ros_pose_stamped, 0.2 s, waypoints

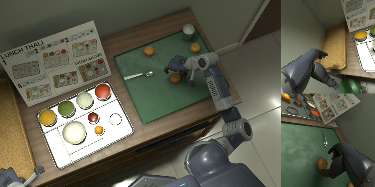R 454 -464 68, 0 0 -100, 90 44 0, 40, tips 15 9 124, 15 84 125, 6 43 74, -10 40 66, -22 38 59. L 469 308 200, 0 0 -100, -97 -24 0, 96, tips 15 12 123, 21 -106 124, 4 -106 125, -13 -107 122, -28 -104 102. Base. Camera 121 19 1369, 26 -22 -94, -64 -77 0
right_pose: {position: {x: 0.4541, y: -0.4638, z: 0.0682}, orientation: {x: -0.529, y: -0.849, z: 0.000, w: 0.002}}
right_gripper: {position: 0.0402}
right_thumb: {thumb_x: 0.0149, thumb_y: 0.0086, thumb_z: 0.1241}
right_index: {index_x: 0.0150, index_y: 0.0843, index_z: 0.1253}
right_middle: {middle_x: 0.0062, middle_y: 0.0434, middle_z: 0.0742}
right_ring: {ring_x: -0.0100, ring_y: 0.0400, ring_z: 0.0659}
right_little: {little_x: -0.0216, little_y: 0.0385, little_z: 0.0594}
left_pose: {position: {x: 0.4693, y: 0.3082, z: 0.1999}, orientation: {x: -0.787, y: 0.617, z: 0.000, w: 0.001}}
left_gripper: {position: 0.0960}
left_thumb: {thumb_x: 0.0151, thumb_y: 0.0120, thumb_z: 0.1231}
left_index: {index_x: 0.0211, index_y: -0.1057, index_z: 0.1242}
left_middle: {middle_x: 0.0040, middle_y: -0.1062, middle_z: 0.1253}
left_ring: {ring_x: -0.0125, ring_y: -0.1069, ring_z: 0.1215}
left_little: {little_x: -0.0281, little_y: -0.1044, little_z: 0.1022}
base: {forward: 0.0000, left: 0.0000, turn_left: 0.000}

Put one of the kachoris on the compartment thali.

right_pose: {position: {x: 0.4543, y: -0.4725, z: 0.0572}, orientation: {x: -0.529, y: -0.849, z: 0.000, w: 0.001}}
right_gripper: {position: 0.0405}
right_thumb: {thumb_x: 0.0150, thumb_y: 0.0084, thumb_z: 0.1240}
right_index: {index_x: 0.0150, index_y: 0.0845, index_z: 0.1253}
right_middle: {middle_x: 0.0062, middle_y: 0.0435, middle_z: 0.0738}
right_ring: {ring_x: -0.0101, ring_y: 0.0401, ring_z: 0.0654}
right_little: {little_x: -0.0213, little_y: 0.0385, little_z: 0.0595}
left_pose: {position: {x: 0.4694, y: 0.3084, z: 0.1997}, orientation: {x: -0.787, y: 0.617, z: 0.000, w: 0.001}}
base: {forward: -0.0002, left: -0.0001, turn_left: 0.000}
